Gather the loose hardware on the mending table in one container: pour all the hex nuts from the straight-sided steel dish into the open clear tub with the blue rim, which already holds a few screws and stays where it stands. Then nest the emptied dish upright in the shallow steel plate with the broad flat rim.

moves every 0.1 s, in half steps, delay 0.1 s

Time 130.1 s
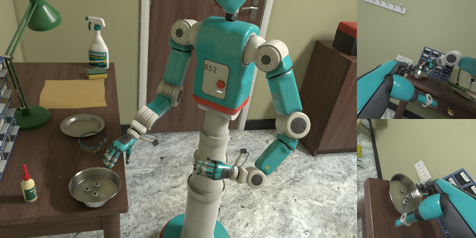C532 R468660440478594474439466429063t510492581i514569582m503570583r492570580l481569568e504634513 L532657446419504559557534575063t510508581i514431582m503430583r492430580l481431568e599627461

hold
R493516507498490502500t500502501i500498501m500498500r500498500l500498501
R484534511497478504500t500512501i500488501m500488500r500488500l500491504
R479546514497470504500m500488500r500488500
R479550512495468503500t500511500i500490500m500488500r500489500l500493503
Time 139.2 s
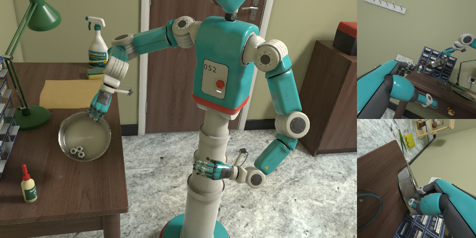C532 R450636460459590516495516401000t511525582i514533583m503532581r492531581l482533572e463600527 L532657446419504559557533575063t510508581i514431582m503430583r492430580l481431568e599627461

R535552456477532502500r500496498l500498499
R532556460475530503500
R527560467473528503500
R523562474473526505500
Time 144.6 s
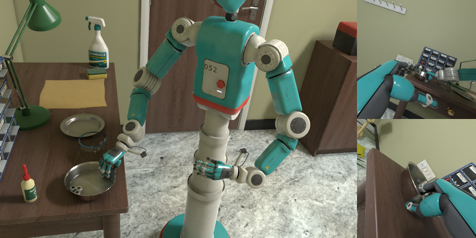C532 R460677445477592469447461425010t510520583i514538584m503542584r491537580l482538572e483626516 L532657446419504559557533575063t510508581i514431582m503430583r492430580l481431568e599627461

Rm500491499r500496500l500496500
Rt500501500m500491498
Rt500508498i499494498m500494497r500495500l501496500
Rt502520493i499489495m501491495
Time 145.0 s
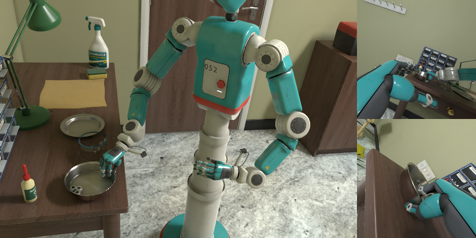C532 R460676445477592469447461425008t510518582i514533583m502540585r491532580l482534572e483626516 L532657446419504559557533575063t510508581i514431582m503430583r492430580l481431568e599627461

Rt504529485i498484491m501488493
Rt504530483i499483490r501498499
R498504502t504527484i499481488m500495497r502496498l500499500
R498504500500500498500i498480487m500496498r502495498
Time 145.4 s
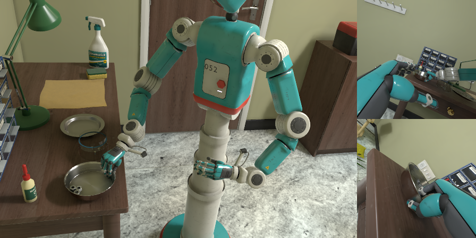C532 R460676445477592469447461425000t511524581i513532582m503531580r491531581l483531572e483626516 L532657446419504559557534575063t510508581i514431582m503430583r492430580l481431568e599627461

Rt502526485
Rt502527484m500496499r501497499
hold
R500502502
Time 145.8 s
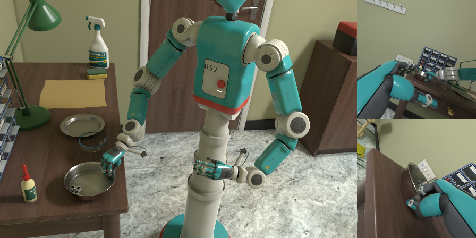C532 R460676445478592469447462425000t512524581i514531582m503530580r492529581l483530572e483626516 L532657446419504559557533575063t510508581i514431582m503430583r492430580l481431568e599627461

R498488508502498500500
R496472511502496500500
R493458515506490503500t501527484r501495497l501498499
R492450521511484506500
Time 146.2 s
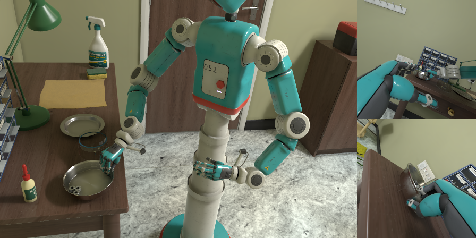C532 R459673446478593470448463423000t511524581i514532582m502530581r492529581l482531572e481624518 L532657446419504559557533575063t510508581i514431582m503430583r492430580l481431568e599627461

R489444526515478509500t501526485i497480487m501495497
R484440529517474509500
R481438533518472510500
R478438539518470512500t500526485i497481488m499498498r501498499
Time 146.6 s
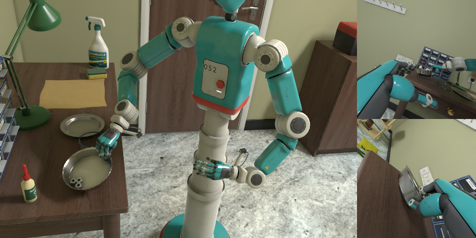C532 R456662451477595477464470412000t511525581i514531582m505530581r492527580l483530572e471615524 L532657446419504559557533575063t510508581i514431582m503430583r492430580l481431568e599627461

R477442542518470512500
R475444544518472512500
R475446546518472512500t500525485m500496497r501497498l502498499
R474448548518470512500
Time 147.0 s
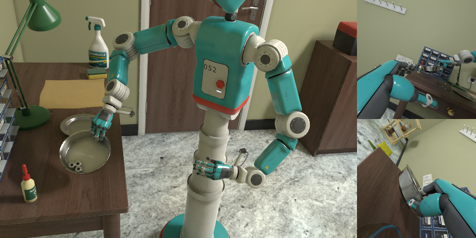C532 R450651460474595485486481403000t511525581i514531582m503530581r492528580l483531572e464601531 L532657446419504559557533575063t510508581i514431582m503430583r492430580l481431568e599627461

R472452550520470512500
R472454551520470512500
R472456551518470512500
R471460553518470512500
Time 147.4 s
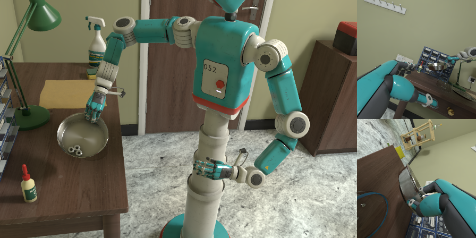C532 R444641471468595493508495400000t511525581i514531582m505531581r491528580l483531572e462590539 L532657446419504559557533575063t510508581i514431582m503430583r492430580l481431568e599627461

R471464555518470512500t499525486
R471466555520470512500
R470468557520468510500
R468472559518468510500
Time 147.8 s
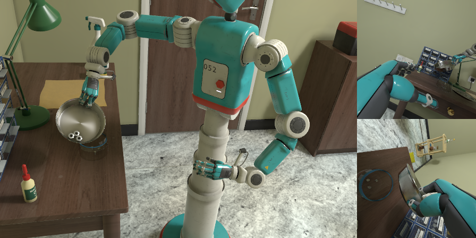C532 R437634483462592499528511405000t511525581i514531582m505531581r491528580l483531572e464585545 L532657446419504559557533575063t510508581i514431582m503430583r492430580l481431568e599627461

R468480561518470512500r502495497l503497498
R470488559518470512500
R473496556516472511500
R474504550515476509500t499525486m499495497l501498499
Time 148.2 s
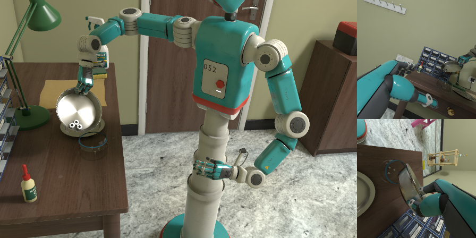C532 R430631495456590502547526416000t511525581i514531582m505531581r491528580l484532572e466583549 L532657446419504559557533575063t510508581i514431582m503430583r492430580l481431568e599627461

R480512539513480509500
R486516528511484506500
R495510515507490505500
R501502506
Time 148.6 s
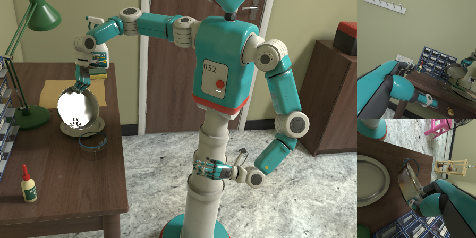C532 R425634503451587504556535425000t510525581i514531582m502531581r491529580l483532572e466583550 L532657446419504559557533575063t510508581i514431582m503430583r492430580l481431568e599627461

hold
Rt499524487m502494496
hold
R504498499498500500500
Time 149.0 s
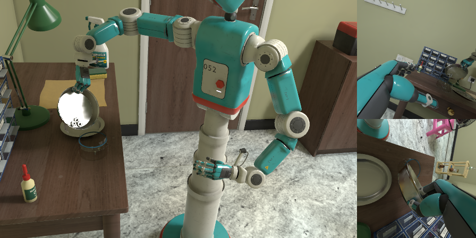C532 R425634503450586504556536426000t510524581i514531582m502531581r491529580l483532572e466583550 L532657446419504559557533575063t510508581i514431582m503430583r492430580l481431568e599627461

R504496499498500502500
R503496494502500509500
R504496491505500517500
R509496485508500524500
R512496482511500529500r503494496l500497498
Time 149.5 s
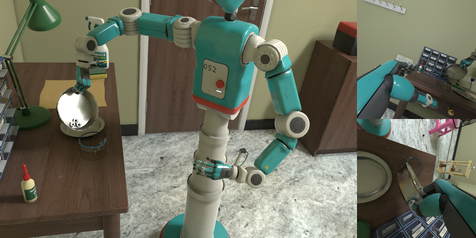C532 R425634502445583506554541427000t510524581i514531582m502530581r491529581l483532572e466583550 L532657446419504559557533575063t510508581i514431582m503430583r492430580l481431568e599627461

R514494478512500531500
R517494477512500531500t499525486m502493495
R519496477512500533500
R518496479512500533500
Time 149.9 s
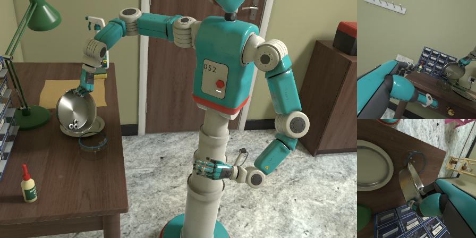C532 R427634498429569513544558431000t510524581i514531582m502531581r491529580l482532571e466584549 L532657446419504559557533575063t510508581i514431582m503430583r492430580l481431568e599627461

R520494482512500533500
R521492486512500533500
R523492486512498533500l500498500
R523490486512498533500
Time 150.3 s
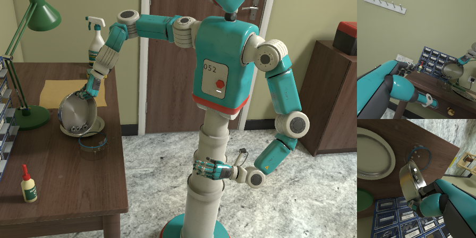C532 R430633494415550518529572437000t509523581i514531582m502530580r491529581l483532571e464585546 L532657446419504559557533575063t510508581i514431582m503430583r492430580l481431568e599627461

R527490485512500533500e488508467
R529492485512500533500t501526485i497483489r503492496
R529492485512500533500
R531494488512500533500
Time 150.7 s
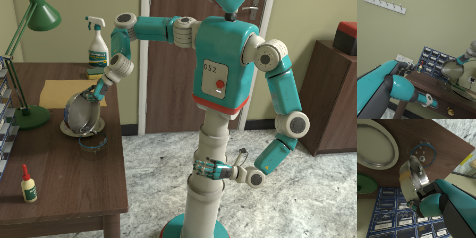C532 R435631491406527521511582444000t509523581i514530582m502530580r491530581l482532572e463587541 L532657446419504559557533575063t510508581i514431582m503430583r492430580l481431568e599627461

R531496488510500531500t501527485i497484490m501494496r501494496
R531498490509500526500
R526500491508500522500
R520500494507500518500t502528485r498496496
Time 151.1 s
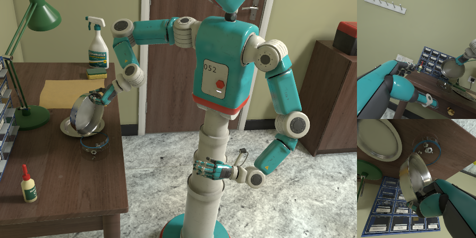C532 R440630488403504522493587451000t509522582i514529582m503530580r495530581l483532572e461591533 L532657446419504559557533575063t510508581i514431582m503430583r492430580l481431568e599627461

R513500496504500511500
hold
Rm500495497r501496498l501497499
hold
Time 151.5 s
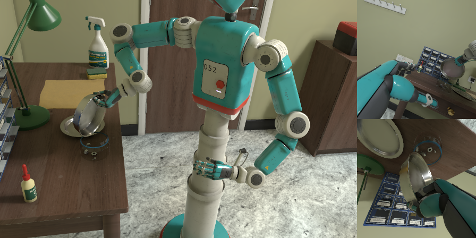C532 R443630487403496522486588454000t509522582i514529581m503530580r491530579l482531572e461593529 L532657446419504559557533575063t510508581i514431582m503430583r492430580l481431568e599627461

hold
R500496508490504500500t503528484i498485491m499497498
R499498514482508500500
R500500520474512499500
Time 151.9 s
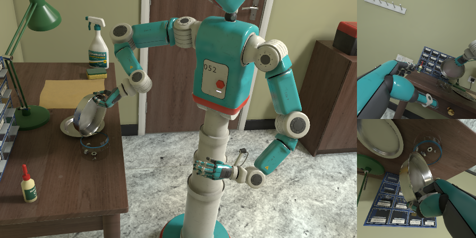C532 R443630487403496523485587452000t509522582i514529581m504530580r491530580l483531572e461593530 L532657446419504559557533575063t510508581i514431582m503430583r492430580l481431568e599627461

R500504522470512498500t504528484m500495496l500498499
R498506522466514497500
R498508522466516497500
R498510520466516497500
